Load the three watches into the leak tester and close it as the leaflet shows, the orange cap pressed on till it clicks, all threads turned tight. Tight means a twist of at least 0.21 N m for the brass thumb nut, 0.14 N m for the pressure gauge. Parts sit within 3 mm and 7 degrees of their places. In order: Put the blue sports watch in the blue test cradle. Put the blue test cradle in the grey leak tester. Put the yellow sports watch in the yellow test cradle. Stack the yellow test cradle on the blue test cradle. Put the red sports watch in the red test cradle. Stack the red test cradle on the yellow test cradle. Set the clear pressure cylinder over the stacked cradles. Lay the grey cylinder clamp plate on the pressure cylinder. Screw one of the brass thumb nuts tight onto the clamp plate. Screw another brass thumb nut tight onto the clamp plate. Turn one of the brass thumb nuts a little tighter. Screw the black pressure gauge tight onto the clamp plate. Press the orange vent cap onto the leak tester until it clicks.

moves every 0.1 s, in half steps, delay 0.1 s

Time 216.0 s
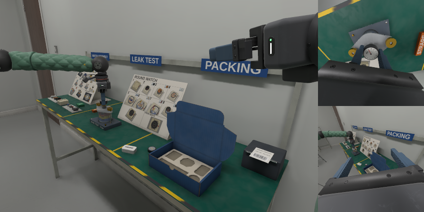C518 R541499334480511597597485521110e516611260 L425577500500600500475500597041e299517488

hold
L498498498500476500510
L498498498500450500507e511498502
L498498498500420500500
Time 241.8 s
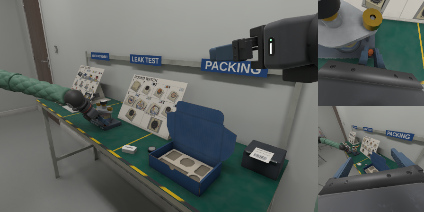C518 R541499334480511597597485521110e516611260 L433600483553575540560500420017e281535483

hold
L498494498500500500510
hold
hold
hold
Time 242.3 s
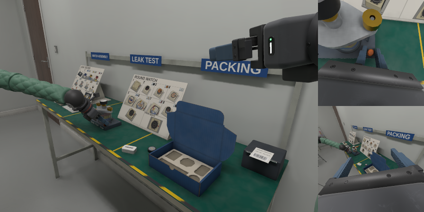C518 R541499334480511597597485521110e516611260 L433599483553575540560501420027e281535483

L497498496
L493488493
L488472490
L481448485502498498500e486476498
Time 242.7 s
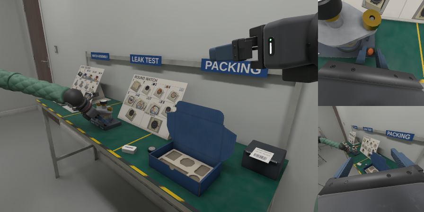C518 R541499334480511597597485521110e516611260 L432598482553575540560500420027e281535482

L479426483503498495500
L486404490503498495500
L498396500503498495500
L514400510503496495500
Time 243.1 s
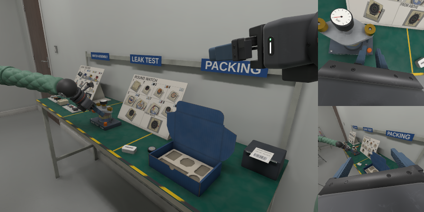C518 R540499334480511597597485521110e516611260 L429582480554573542561500421027e276530481

L519416515503498495500e522474509
L518442513
L511460508
L505480503
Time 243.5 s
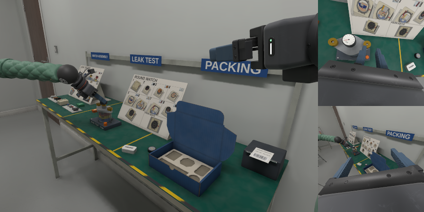C518 R541499334480511597597485521110e516611260 L432567482555571544562500422027e277524482

hold
hold
hold
L500498498500498500500
hold
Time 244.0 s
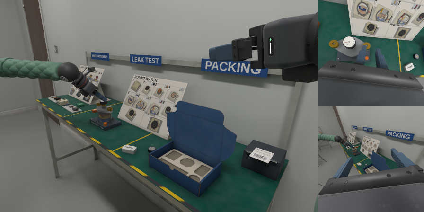C518 R541499334480511597597485521110e516611260 L433566483555571544562500422027e278524482

hold
hold
hold
hold
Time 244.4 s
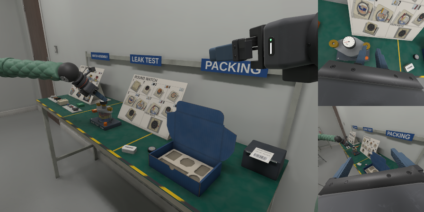C518 R541499334480511597597485521110e516611260 L433566483555571544563500422027e279524482

hold
hold
hold
hold
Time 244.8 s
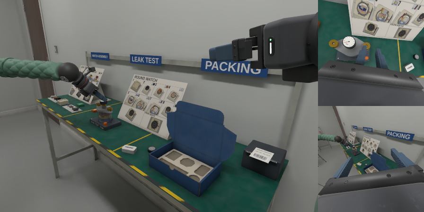C518 R541499334480511597597485521110e516611260 L433566483555571544563500422027e279524482

done
